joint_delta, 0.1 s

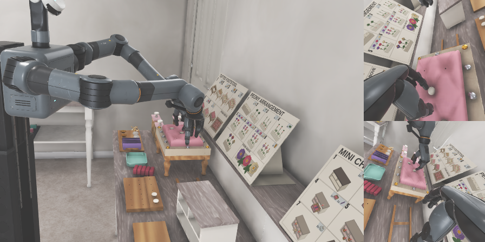R joints 81 39 -74 75 108 -54 -31, 652 12 277, -1 0 -100, 23 97 0, 76, tips 17 1 124, 28 93 125, 6 93 125, -13 40 66. L joints 77 86 -99 107 81 -34 8, 589 344 206, -6 20 -98, -83 53 16, 18, tips 16 -22 124, 26 -70 125, 6 -43 71, -13 -41 63. Torso joints 743. Base. Camera 677 -1238 759, -5 95 -32, 99 8 8

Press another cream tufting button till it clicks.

R500500500499500500500501t500500500i500500500m500500500r500500500 L505487497488511464493499t500500500i500499500m500499503r500501503 B500500500
